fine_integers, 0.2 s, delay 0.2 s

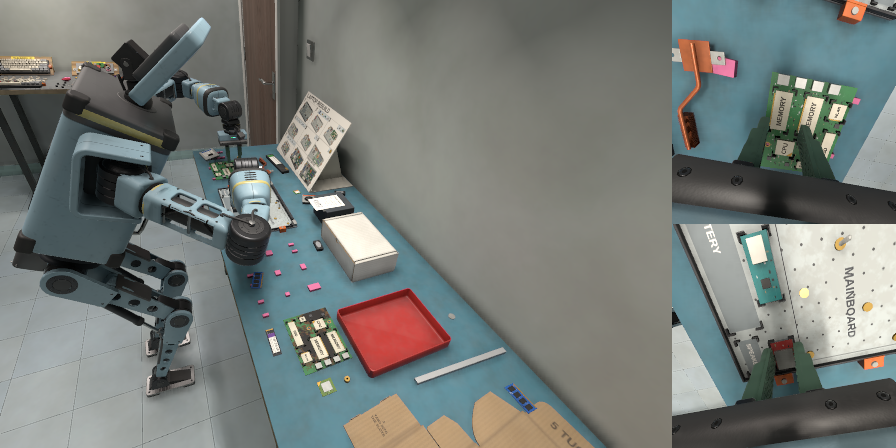R 387 -161 26, 0 0 -100, 100 1 0, 23. L 423 275 66, 0 0 -100, -100 -1 0, 34. Base. Camera 206 -1100 713, 39 72 -58, 90 -42 9
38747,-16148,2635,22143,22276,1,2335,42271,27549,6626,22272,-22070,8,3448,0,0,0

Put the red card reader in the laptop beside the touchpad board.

38842,-16119,2635,22193,22321,64,3835,42290,27556,6626,22272,-22069,7,3448,1,-4,0
